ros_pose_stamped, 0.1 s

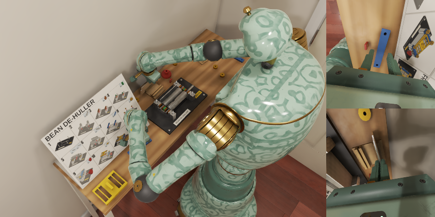R 543 10 71, 17 -21 -96, 99 3 16, 3. L 355 290 38, 0 -1 -100, 98 -18 0, 36. Base. Camera -138 708 1286, 36 -42 -83, -76 -65 0
right_pose: {position: {x: 0.5434, y: 0.0098, z: 0.0712}, orientation: {x: 0.696, y: 0.706, z: -0.017, w: 0.133}}
right_gripper: {position: 0.0026}
left_pose: {position: {x: 0.3553, y: 0.2898, z: 0.0385}, orientation: {x: 0.769, y: 0.639, z: -0.001, w: 0.002}}
left_gripper: {position: 0.0357}
base: {forward: 0.0000, left: 0.0000, turn_left: 0.000}

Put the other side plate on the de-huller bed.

right_pose: {position: {x: 0.5437, y: 0.0099, z: 0.0747}, orientation: {x: 0.696, y: 0.705, z: -0.013, w: 0.136}}
right_gripper: {position: 0.0000}
left_pose: {position: {x: 0.3554, y: 0.2896, z: 0.0384}, orientation: {x: 0.769, y: 0.639, z: -0.001, w: 0.002}}
base: {forward: -0.0001, left: 0.0000, turn_left: 0.000}
